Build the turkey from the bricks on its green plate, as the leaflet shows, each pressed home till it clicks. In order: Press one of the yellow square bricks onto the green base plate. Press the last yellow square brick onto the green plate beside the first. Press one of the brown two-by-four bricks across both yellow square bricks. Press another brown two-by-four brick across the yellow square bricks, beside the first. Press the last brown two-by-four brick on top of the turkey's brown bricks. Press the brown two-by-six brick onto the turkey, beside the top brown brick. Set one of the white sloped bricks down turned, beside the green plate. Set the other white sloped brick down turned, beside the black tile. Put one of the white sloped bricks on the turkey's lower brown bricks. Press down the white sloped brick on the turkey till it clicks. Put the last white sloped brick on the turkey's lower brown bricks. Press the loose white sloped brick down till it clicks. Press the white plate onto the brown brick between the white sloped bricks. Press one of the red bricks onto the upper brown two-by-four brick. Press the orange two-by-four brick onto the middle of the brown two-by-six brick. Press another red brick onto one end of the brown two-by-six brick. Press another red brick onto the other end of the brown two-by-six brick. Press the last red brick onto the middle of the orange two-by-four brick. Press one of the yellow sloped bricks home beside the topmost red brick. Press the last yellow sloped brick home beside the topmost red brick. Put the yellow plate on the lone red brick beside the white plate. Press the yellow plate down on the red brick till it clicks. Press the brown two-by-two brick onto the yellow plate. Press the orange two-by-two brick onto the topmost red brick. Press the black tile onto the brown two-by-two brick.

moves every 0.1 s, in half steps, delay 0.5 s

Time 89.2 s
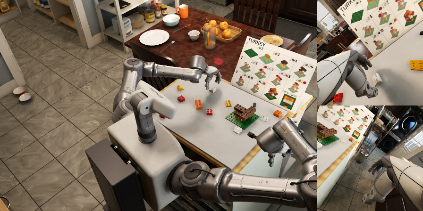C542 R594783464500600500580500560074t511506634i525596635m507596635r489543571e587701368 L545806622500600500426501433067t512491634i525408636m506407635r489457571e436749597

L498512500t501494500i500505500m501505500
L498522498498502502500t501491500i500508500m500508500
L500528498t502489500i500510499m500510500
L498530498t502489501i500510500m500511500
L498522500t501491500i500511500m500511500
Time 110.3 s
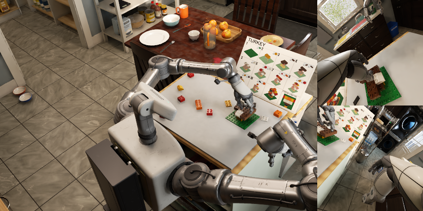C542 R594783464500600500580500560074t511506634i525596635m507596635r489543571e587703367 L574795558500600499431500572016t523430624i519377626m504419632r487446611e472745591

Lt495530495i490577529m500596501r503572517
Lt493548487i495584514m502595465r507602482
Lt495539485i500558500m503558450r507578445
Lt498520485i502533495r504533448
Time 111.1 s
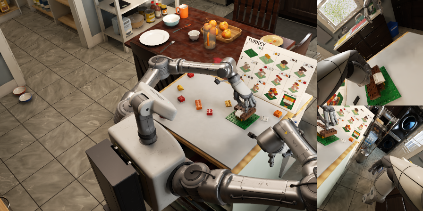C542 R594783464500600500580500560074t511506634i525596635m507596635r489543571e587703367 L574795558500600499431500572000t524438599i517429639m505445605r487442612e472745591

L496516499
L496514497
L498508500
L498506500i500498501
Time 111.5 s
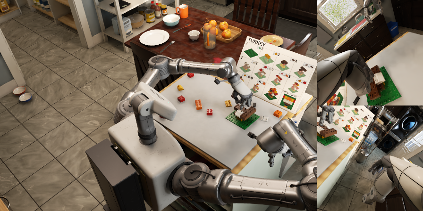C542 R594783464500600500580500560074t511506634i525596635m507596635r489543571e587703367 L574795558500600500431500572000t522452589i519448635m506453582r489457572e472745591

L498508500i500498501
L496510497
L496512499i499496501
Li499495502
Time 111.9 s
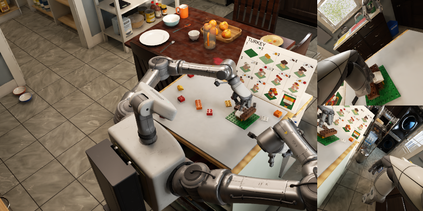C542 R594783464500600500580500560074t511506634i525596635m507596635r489543571e587703367 L574798558500600501431500572000t522453587i519451634m507453581r489457571e471746591

Li499495502
Li499496502
Li499494502
Li498492502
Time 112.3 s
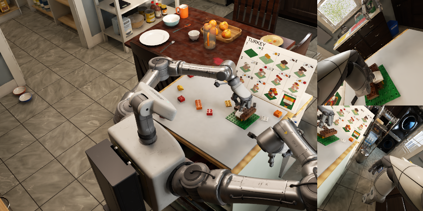C542 R594783464500600500580500560074t511506634i525596635m507596635r489543571e587703367 L574799558501600501431500572000t522453587i519452633m507453581r489457571e471747591

hold
L498508500
L498508500
hold
L493502505
L488496508
L484492511i498491503
L483490513i498491503
L488484510
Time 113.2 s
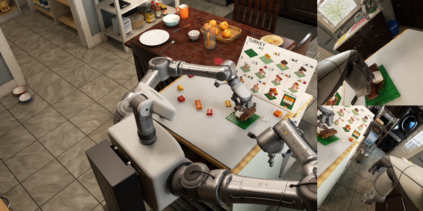C542 R594783464500600500580500560074t511506634i525596635m507596635r489543571e587703367 L574799558501600501431500572000t522453587i519452633m507453581r489457571e472747591

L496478507i499498500
L508466512i501505499
L515458517i501504499
L518464522i501505499
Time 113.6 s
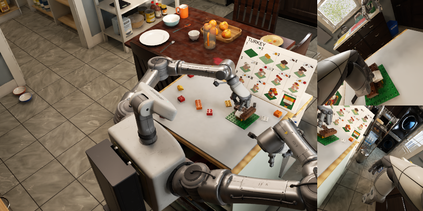C542 R594783464500600500580500560074t511506634i525596635m507596635r489543571e587703367 L572798559500600501431500572000t522453587i518447635m507453581r489457571e470746592

L518480524i500504499
L513496519i500503499
L506502509
L502502502
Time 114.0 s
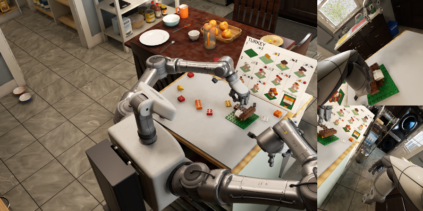C542 R594783464500600500580500560074t511506634i525596635m507596635r489543571e587703367 L571795561501600501431500572000t522452587i517441636m507453581r489457571e469744592

hold
hold
hold
Lt499499508i499491502
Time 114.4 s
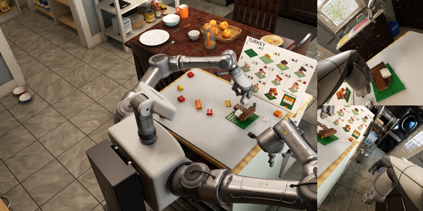C542 R594783464500600500580500560074t511506634i525596635m507596635r489543571e587703367 L576789566500600500431500572000t522452587i518448635m507453581r489457571e473743591

Lt496507529i497471505
Lt491531545i498453503
Lt488555536i499456499
Lt490549516i500469495
Lt495526500i500483496
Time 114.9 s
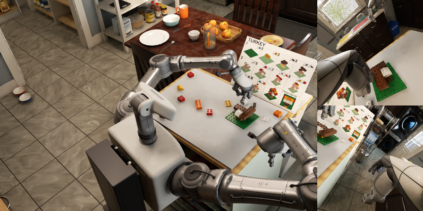C542 R594783464500600500580500560074t511506634i525596635m507596635r489543571e587703367 L576790566500600500431500572000t522452587i518448635m507453581r489457571e473743590

Lt499509498
hold
L498496502t500498500i500502501
L497490504t501493500i500507501
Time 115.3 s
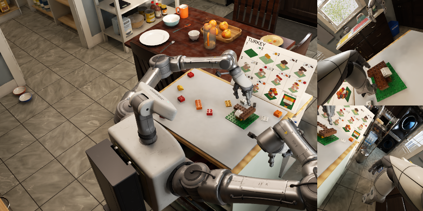C542 R594783464500600500580500560074t511506634i525596635m507596635r489543571e587703367 L576790566500600501431500572050t511493636i516400638m507453581r489457571e473743590

L499484506t502490500i500510501
L504488519t502490500i500510500
L509500535t502490499i500509500
L512522549500502500500t502490496i500510497
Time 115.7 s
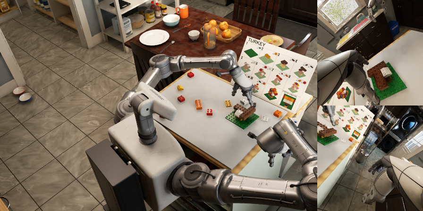C542 R594783464500600500580500560074t511506634i525596635m507596635r489543571e587703367 L576790567500600501431500572073t509509633i516388634m507453581r489457571e473743590

L514540562t502490492i500510493e531516486
L516556562500502500500t503490490i500510490
L513564556t502490492i500509491
L508564540t502490496i501509495
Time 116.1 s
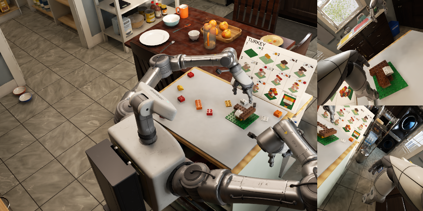C542 R594783464500600500580500560074t511506634i525596635m507596635r489543571e587703367 L577788570501600500431500572054t511497634i516401636m507453581r489457571e474742590

L505554526502500500500t501492499i501510498
L502534513i501505500
L497516504i500505500
Lt500497500
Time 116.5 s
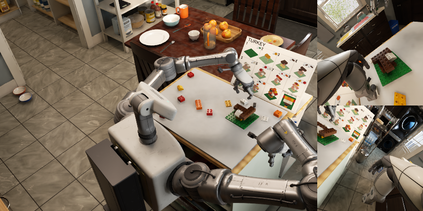C542 R594783464500600500580500560074t511506634i525596635m507596635r489543571e587703367 L581798582500600499432501573033t514483624i516415627m507453581r489457571e479745588

Lt498507501
Lt500500499i501505498m500500498r500500498
Lt500499500i500501500m500499500r501500500
Lt501493499i500502500m500500499r500500499
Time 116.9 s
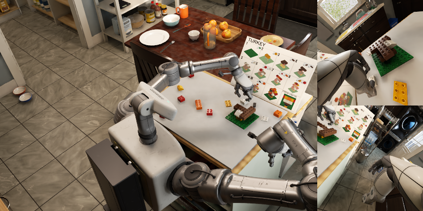C542 R594783464500600500580500560074t511506634i525596635m507596635r489543571e587703367 L582808588500600500432500573019t516474622i517424624m507453581r489457571e484752585

Lt501492499i501504499m500500497r500500497
Lt500498500i500499500m500500501r500500501
Lr500500502
hold
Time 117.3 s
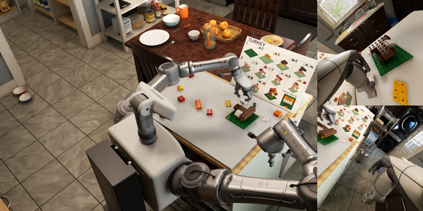C542 R594783464500600500580500560074t511506634i525596635m507596635r489543571e587703367 L582808588500600500432500573019t515476622i518429623m507453579r489456570e484752585

hold
L500498502500506500500
L503496507500512500500
L503498507500514500500
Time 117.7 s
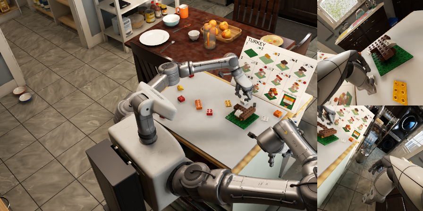C542 R594783464500600500580500560074t511506634i525596635m507596635r489543571e587703367 L582808588500600500432500573012t516470622i518429623m507453579r490457570e484752585

L503500507500514500500
hold
hold
hold
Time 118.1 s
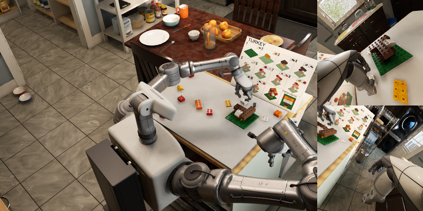C542 R594783464500600500580500560074t511506634i525596635m507596635r489543571e587703367 L583808588500600500434500575015t516471622i518427623m507453580r489456571e484752584

hold
L496498499
hold
hold
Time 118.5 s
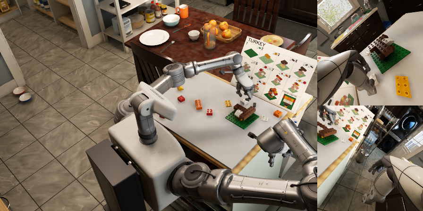C542 R594783464500600500580500560074t511506634i525596635m507596635r489543571e587703367 L584808589500600500440500580015t516471622i518427623m507453580r489456571e490752581

L496504499500502500500
L494510499
L495514497
L496514499
L498510500500500498500
L498506500
L496502499
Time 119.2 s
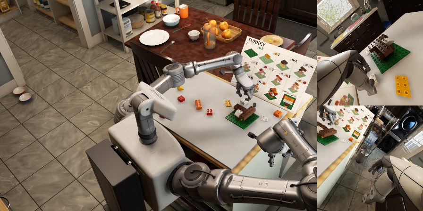C542 R594783464500600500580500560074t511506634i525596635m507596635r489543571e587703367 L583809589500600500441500580015t516471622i518427623m507453580r489456571e490752581

L496500499
hold
hold
hold
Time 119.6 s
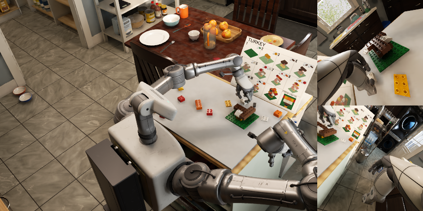C542 R594783464500600500580500560074t511506634i525596635m507596635r489543571e587703367 L583812589500600500441500581015t516471622i518427623m507453580r489456571e490754580

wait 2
Lt500497500i500503500
Lt501495500i500504500
Lt501495500i500504500
Lt501495500i501505500
Lt501495500i501505500
Lt500499500i500501500
Lt500497498i500503498m500500499r500500499
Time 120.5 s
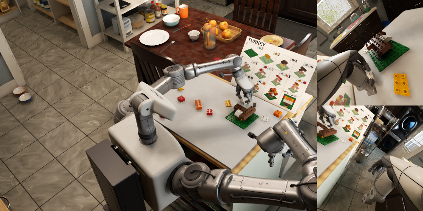C542 R594783464500600500580500560074t511506634i525596635m507596635r489543571e587703367 L583813589500600500441500581015t516471622i518427623m507453580r489456571e490754580

Lt501494498i501506497m500500497r500500497
Lt501493498i501507497m500500496
Lt501492498r500500497
Lt501492498m500500497r500500497
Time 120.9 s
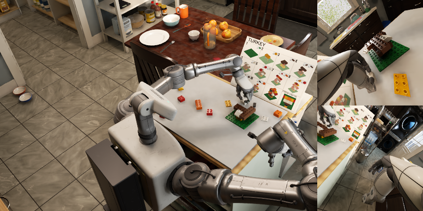C542 R594783464500600500580500560074t511506634i525596635m507596635r489543571e587703367 L583812589500600500441500581007t517466623i518432624m507453580r489456571e490754580

Lm500500497r500500497
Lt501493498m500500497r500500497
L496494497m500500497r500499497
L496484497
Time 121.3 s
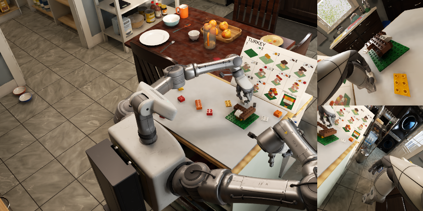C542 R594783464500600500580500560074t511506634i525596635m507596635r489543571e587703367 L583813589500600500441500581008t517466622i518431624m507453577r489456569e490754580

L495468493500498500500m500500497r500499497
L495450483e492472509
L494438470500496500500m500500497r500499498
L490434457500496502500
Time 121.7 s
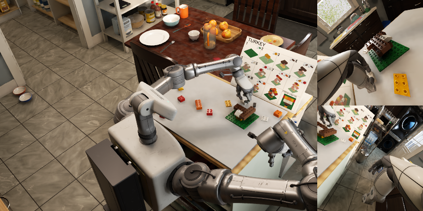C542 R594783464500600500580500560074t511506634i525596635m507596635r489543571e587703367 L583812589500600500441500581007t517466623i518431624m507453573r489456565e490754580

L491440445500494502500m500499498r499499499
L490448439500492500500
L490462439498494500500
L490482447498494502500
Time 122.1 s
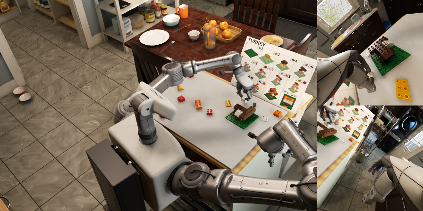C542 R594783464500600500580500560074t511506634i525596635m507596635r489543571e586703367 L583805587500600500440500580007t517466623i518431624m507453570r489455562e488751582

L492502458
L493516472498498500500e496506501
L497526485
L497532495500498500500
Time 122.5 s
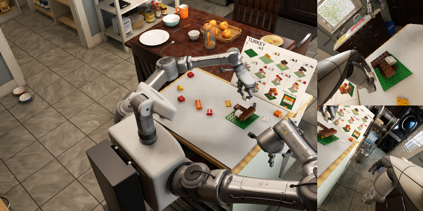C542 R594783464500600500580500560074t511506634i525596635m507596635r489543571e586703367 L582793575500600501436499577008t517466623i518431624m507452568r489454560e482745586

L496528499
L496516499
L496506499
L498502500
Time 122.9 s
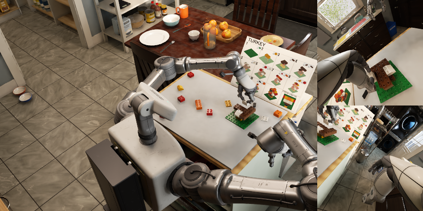C542 R594783464500600500580500560074t511506634i525596635m507596635r489543571e587703367 L581794567499600500434499575008t517466623i518431624m507452568r488454560e479744588

hold
hold
hold
hold
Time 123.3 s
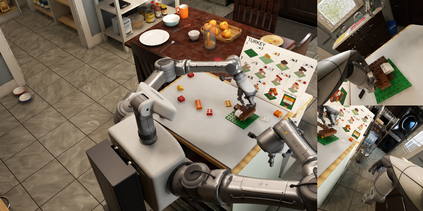C542 R594783464500600500580500560074t511506634i525596635m507596635r489543571e586703367 L581799567499600500433499575008t517466623i518431624m507452568r488454560e479747588

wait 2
L497498495500502500500
L498500491502502502500
L498500491
L497500493
hold
L498500500
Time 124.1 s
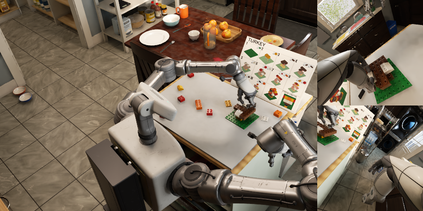C542 R594783464500600500580500560074t511506634i525596635m507596635r489543571e586703367 L581800567499600500434499575008t517466623i518431624m507452568r488454560e479747587

L498502500
hold
L496502499
hold
